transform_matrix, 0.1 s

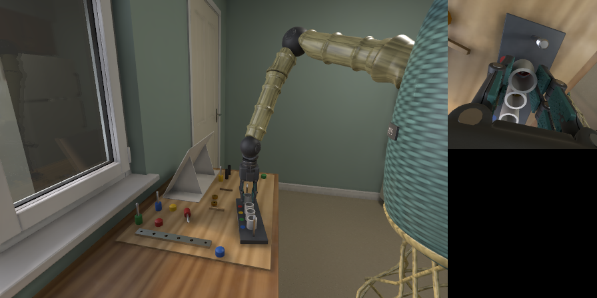R 594 -314 82, 0 0 -100, -91 -41 0, 36. Base. Camera 332 539 563, 39 -88 -28, -91 -41 1
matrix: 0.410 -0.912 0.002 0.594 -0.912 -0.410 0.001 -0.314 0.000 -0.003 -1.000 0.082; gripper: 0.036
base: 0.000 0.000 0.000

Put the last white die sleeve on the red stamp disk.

matrix: 0.410 -0.912 0.002 0.593 -0.912 -0.410 0.001 -0.315 0.000 -0.003 -1.000 0.081; gripper: 0.000
